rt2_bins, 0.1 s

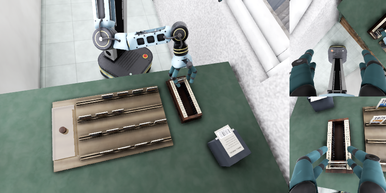R 560 -330 98, 51 -28 -81, -64 -76 -14, 45, tips 19 -31 131, 19 30 131, -19 31 131, -19 -31 131. L 494 -4 336, 0 0 -100, 0 -100 0, 112, tips 19 66 131, 19 -66 131, -19 -66 131, -19 66 131. Base. Camera 556 -771 759, -14 38 -92, 84 54 10

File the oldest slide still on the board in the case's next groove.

0 127 128 127 128 128 128 151 128 128 128 128 128 128 128 128 128 128 128 128 128 128 128 128 128 128 0 128 128 128 128 128 128 128 128 128 128 128 128 128 128 128
